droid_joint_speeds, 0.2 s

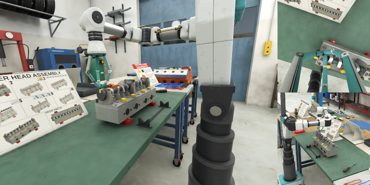R joints 93 13 -84 88 -91 96 -9, 480 95 970, 0 0 -100, -11 -99 0, 5, tips 0 -9 199, 9 1 199, -2 8 198. Torso joints 334. Base. Camera -12 522 1083, 53 -82 -23, -84 -54 -4

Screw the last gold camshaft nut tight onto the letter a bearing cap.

[-0.01, 0.01, 0.01, 0.02, -0.01, 0.00, 1.99, 0.90, 0.000, 0.000, 0.000, -0.002, 0.005, 0.000, -0.007, -0.005, 0.001, 0.000, 0.000, 0.000, 0.00]
